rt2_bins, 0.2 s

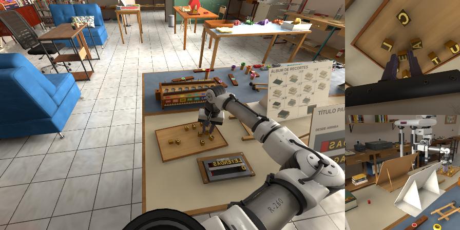R 708 -255 37, 1 -1 -100, 35 94 -1, 24. Base. Head -8 43. Camera 252 -12 602, 72 -10 -69, -14 -99 0

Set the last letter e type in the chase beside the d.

0 128 128 127 128 128 128 255 128 128 128 128 128
